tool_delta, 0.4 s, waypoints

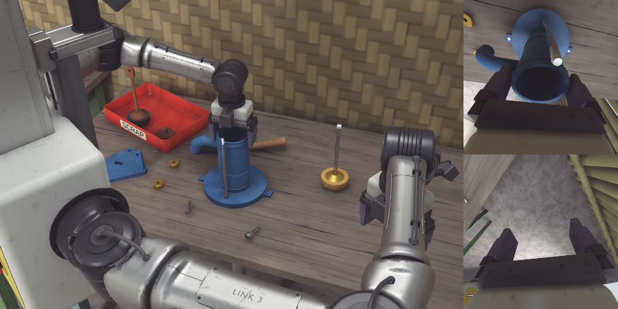R 243 726 701, 0 100 0, 61 0 -80, 94. L -33 907 1237, 0 100 -1, 93 0 -37, 93. Base. Camera 1083, -3 62 79, 100 4 0

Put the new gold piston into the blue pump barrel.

R500500500 L500500441500500500501 B500500500
